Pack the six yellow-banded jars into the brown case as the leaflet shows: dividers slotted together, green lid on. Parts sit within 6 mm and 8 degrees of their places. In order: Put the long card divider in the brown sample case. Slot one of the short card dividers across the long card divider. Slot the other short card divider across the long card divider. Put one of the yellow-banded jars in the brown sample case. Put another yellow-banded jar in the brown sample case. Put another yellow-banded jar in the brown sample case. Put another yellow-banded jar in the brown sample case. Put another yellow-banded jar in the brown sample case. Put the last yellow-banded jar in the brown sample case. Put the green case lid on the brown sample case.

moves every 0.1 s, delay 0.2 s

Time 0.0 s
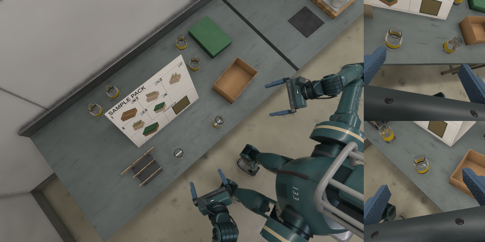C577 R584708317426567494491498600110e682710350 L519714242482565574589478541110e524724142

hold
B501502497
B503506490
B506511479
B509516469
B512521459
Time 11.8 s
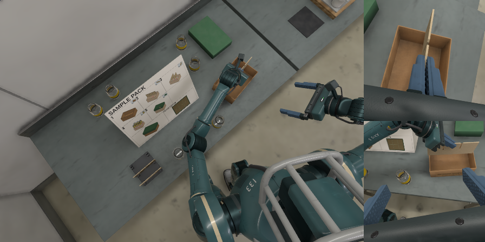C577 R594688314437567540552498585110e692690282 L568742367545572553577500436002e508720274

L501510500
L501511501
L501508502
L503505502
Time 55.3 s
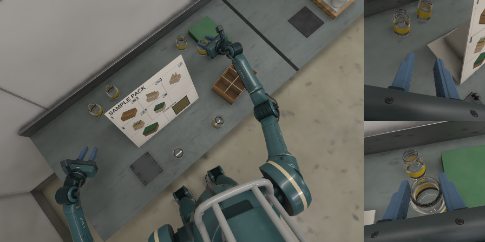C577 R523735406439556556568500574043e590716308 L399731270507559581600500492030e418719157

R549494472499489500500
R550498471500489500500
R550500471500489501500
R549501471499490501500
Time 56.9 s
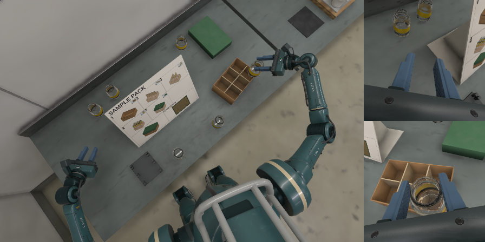C577 R582731372421556525529499596043e636713285 L399731270507559581600500492030e418719157

R486511506501500485500
R488512501501500488500
R492510499501500493500
R495507499
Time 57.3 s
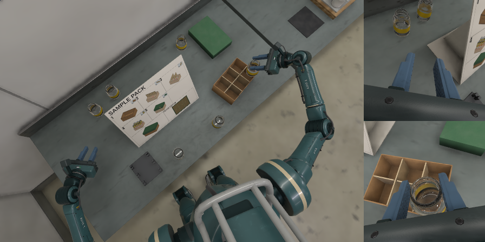C577 R577735374432569525529494596043e634711289 L399731270507559580600500492030e418719157

R494504499
R493502499500500501500
R499501500500500506500
R507501500499500511500
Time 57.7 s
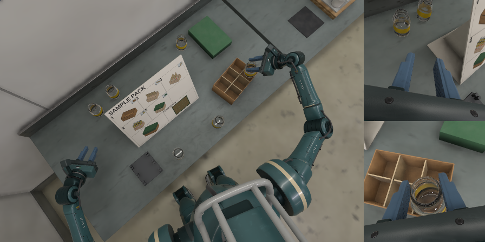C577 R574738374435572525529492596043e633712289 L399731270507559581600500492030e418719157

R511503500498500514500
R510505501498500513500
R506511500499500508500
R503516500
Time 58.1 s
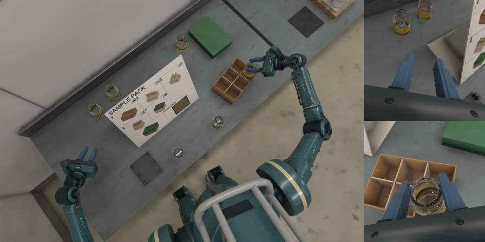C577 R577739374424561524529499596043e633716287 L399731270507559581600500492030e418719157

R502521499
R501523499e493512498
R500523499e493512498
R500520500
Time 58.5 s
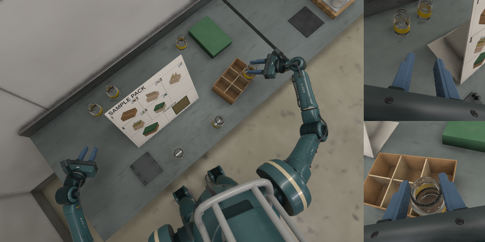C577 R578746374421557524529500596043e631720286 L399731270507559581600500492030e418719157

R501515500
R501510500
R500505499
hold
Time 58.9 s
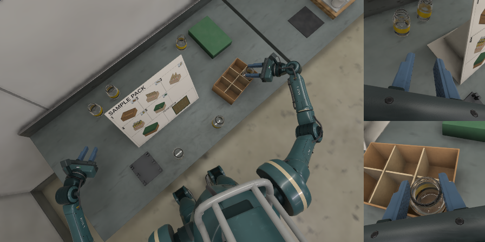C577 R579754374421557524529500596043e629723286 L399731270507559580600500492030e418719157

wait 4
R501499500
hold
hold
R500499500
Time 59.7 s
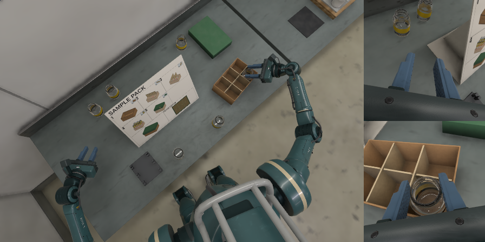C577 R579755374422557524529500596043e629723286 L399731270507559581600500492030e418719157

hold
R500500500500500500512
R500500500
hold
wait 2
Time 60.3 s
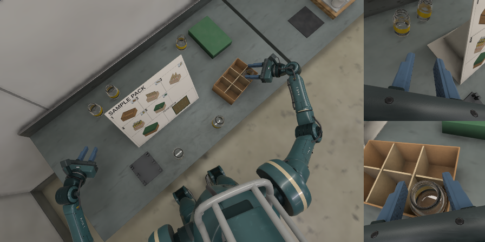C577 R579755374422557524530500596055e629723286 L399731270507559581600500492030e418719157

hold
R500487500
R499474498
R494467487500498500500
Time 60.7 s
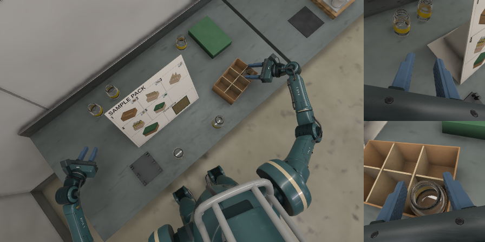C577 R579753374422557524529500596055e630722286 L399731270507559580600500492030e418719157

R488470474500495500500
R483481462500492499500
R479492453500491499500
R478499450500490499500e515502477
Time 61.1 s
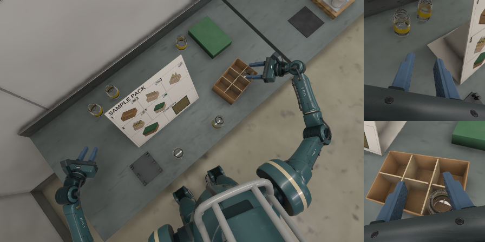C577 R574741364421558519523500597055e637717281 L399731270507559581600500492030e418719157

R478500449500489499500
R478502449499489499500
R478502449499490499500
R479503449500490499500
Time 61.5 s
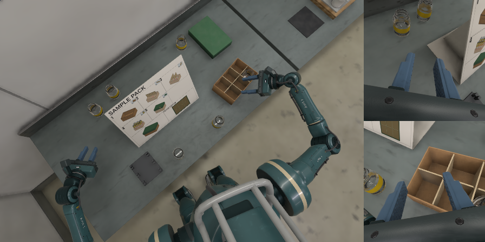C577 R565741343420560507509499600055e643718272 L399731270507559581600500492030e418719157

R479505450500490499500
R480506453499490499500
R482506457499491500500
R486506466500493500500
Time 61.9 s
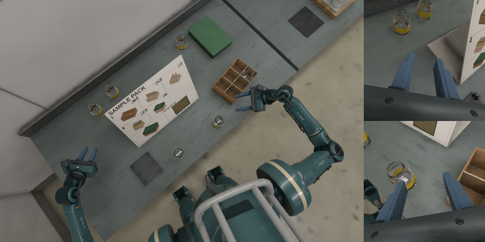C577 R557743321422562496495500600055e646720265 L399731270507559581600500492030e418719157

R490504476500495500500
R495502488
hold
hold
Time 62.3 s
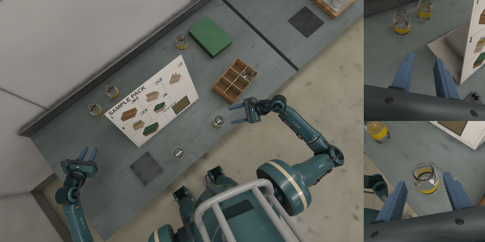C577 R552745310422562490487500599055e646721261 L399731270507559581600500492030e418719157

R492509498500500499507
R484517496
R481519496
R482517496
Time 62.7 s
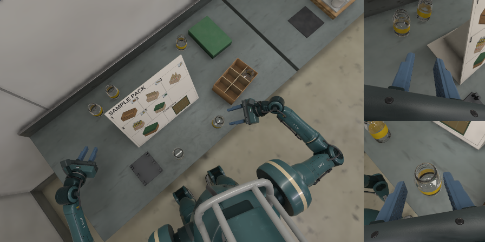C577 R549749309423563490487500599062e645721263 L399731270507559581600500492030e418719157

R483515497
R484513498
R485511498
R487510498
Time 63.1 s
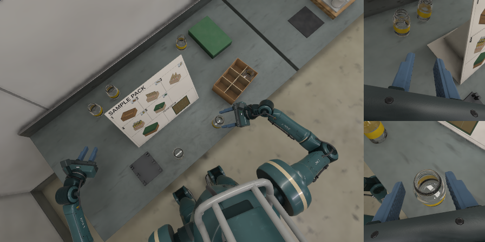C577 R541756308423563490487500599062e642725266 L399731270507559580600500492030e418719157

R492506499
hold
R500500500
hold
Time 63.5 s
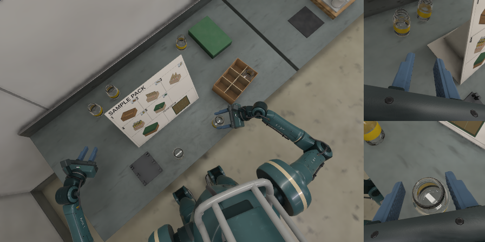C577 R538758308423563490488500599062e640727267 L399731270507559581600500492030e418719157

R500500500500500500460
R500500500500500500460
R500500500500500500460
R500500500500500500460
R500500500500500500460
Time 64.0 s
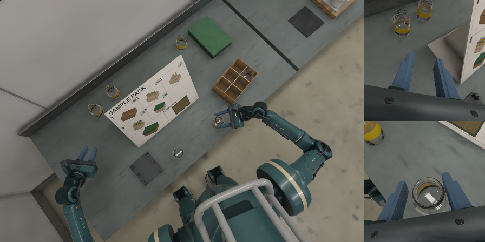C577 R538758308423563490488500599044e640727267 L399731270507559581600500492030e418719157

R500500500500500500490
R500498500500500500490
R500487501500501500490
R501473502
R503460506500502500500
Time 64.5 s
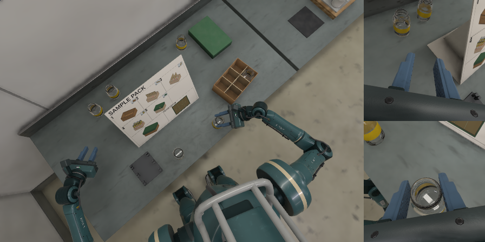C577 R538756308423563491488500599043e640727267 L399731270507559581600500492030e418719157

R506453511500504500500
R512454521500504500500
R518462530500504500500
R524474538500504500500
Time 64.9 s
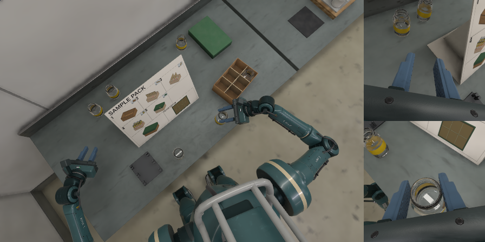C577 R541738312423563494492500600043e643719272 L399731270507559581600500492030e418719157

R528485543500504500500
R530493545500504500500
R530498546500504500500
R530501546500503500500
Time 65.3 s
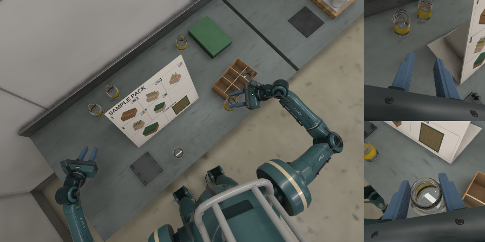C577 R552730330422563498498500600043e643714276 L399731270507559581600500492030e418719157

R530501546500503500500
R530500544500503499500
R527500541500503499500
R521500531500503499500
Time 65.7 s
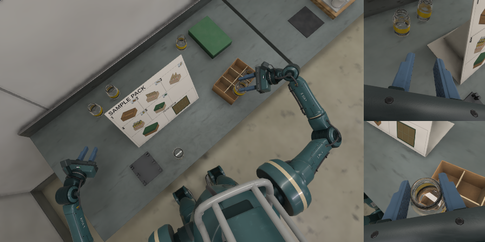C577 R564730349422563501502501600043e639712282 L399731270507559581600500492030e418719157

R514501522
R507500511
hold
R500500500
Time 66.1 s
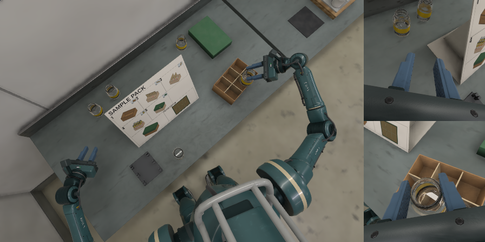C577 R571730360422563503505501600043e635711287 L399731270507559580600500492030e418719157

hold
R499501500501501499500
R492508501501501492500
R485516501502500485500
R484517500502500484500
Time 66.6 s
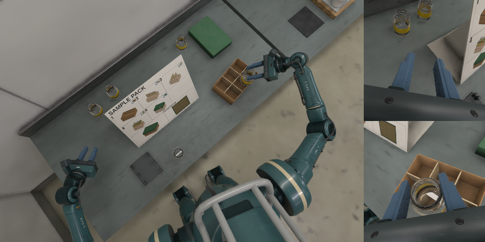C577 R571731360424565504506500600043e635711288 L399731270507559581600500492030e418719157

R488515499501501488500
R492510499500500493500
R494507500
R494504500500500500500
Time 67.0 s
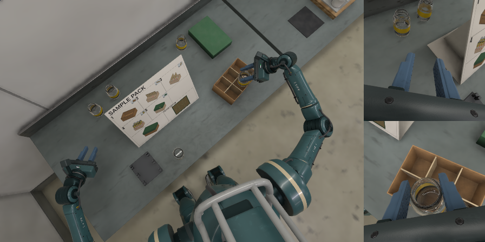C577 R564738360438579506506497600043e632711291 L399731270507559580600500492030e418719157

R494502499
R499501499500500506500
R506501500499500511500
R511502501499500514500e506509489
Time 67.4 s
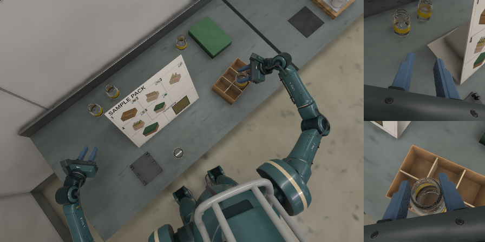C577 R562740359438579505505497600043e631712291 L399731270507559581600500492030e418719157

R510504501499500513500 L500500500
R507510500499500508500
R504516499
R501521499
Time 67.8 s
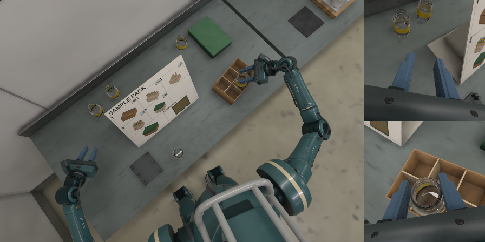C577 R566741360425566505506500600043e633716287 L399731270507559581600500492030e418719157

R501523500
R501523500
R500520499
R500515499
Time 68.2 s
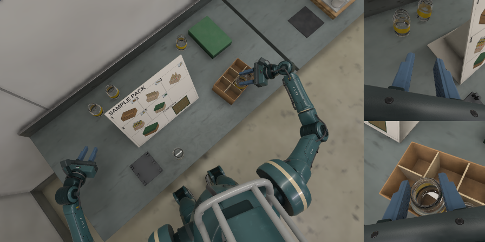C577 R567750360424565504506500600043e632719286 L399731270507559581600500492030e418719157

R500510500
R500505500
hold
hold
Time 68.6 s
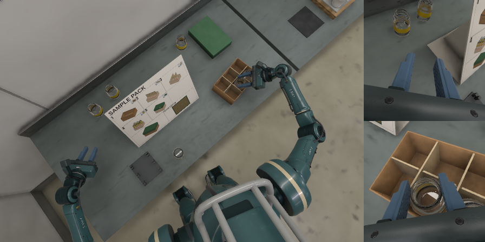C577 R567756360424565505506500600043e631721285 L399731270507559581600500492030e418719157

R500500500500500500512
hold
hold
hold
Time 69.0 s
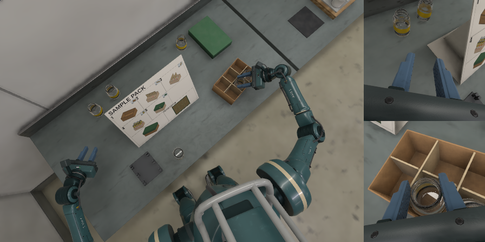C577 R566756360424565505506500600052e631721285 L399731270507559581600500492030e418719157

hold
hold
R500486500
R498472498500499500500
R489466488501497500500
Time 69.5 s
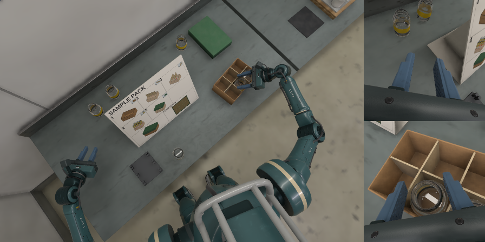C577 R566754360424565504506500600055e631720285 L399731270507559580600500492030e418719157

R479470475500494501500
R471482464500491501500
R466494458500490501500e503505493
R463499455499489501500
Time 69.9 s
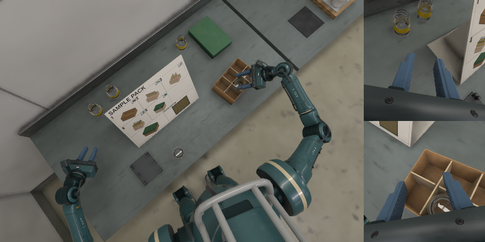C577 R559742350424565499498499600055e635716284 L399731270507559581600500492030e418719157

R464499455499489501500
R464499455500489501500
R464500456500489501500
R464500456499489501500
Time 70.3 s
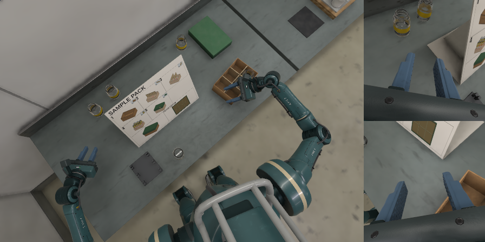C577 R544742331425564487482500598055e635719283 L399731270507559581600500492030e418719157

R464500456499489501500
R465501455500489501500
R465501455500489501500
R465501456499489501500
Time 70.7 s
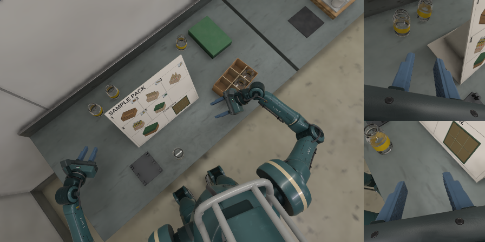C577 R528743311428564474466500594055e629725284 L399731270507559580600500492030e418719157

R465502456499489501500
R465503455500490501500
R465503455500490501500
R466503457500490501500
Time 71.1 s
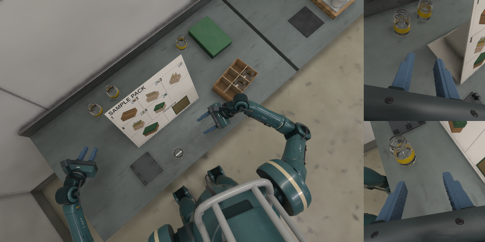C577 R514744292432563463452500588055e618732287 L399731270507559580600500492030e418719157

R469504462500491501500e465518501
R476503470500493500500
R485502480499496500500
R493501490500498500500
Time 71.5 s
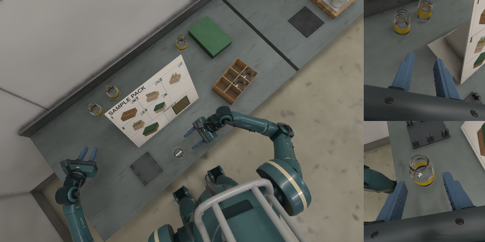C577 R501745276437563454441500581055e604739288 L399731270507559580600500492030e418719157

R498501497500499500500
hold
R500500500
R499501499500500500507
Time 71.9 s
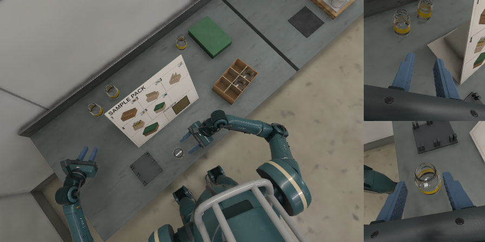C577 R499746273438563453439500579055e602740288 L399731270507559581600500492030e418719157

R494509495
R489516490
R487518488499500501500
R487517489
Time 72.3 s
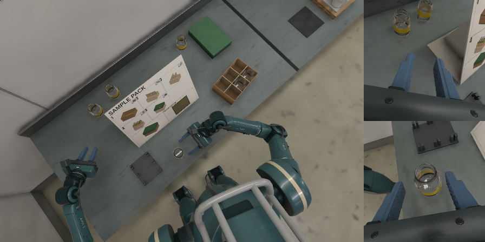C577 R497749271438563453439500579062e600741287 L399731270507559581600500492030e418719157

R487515490
R487513490
R488511491
R490509492
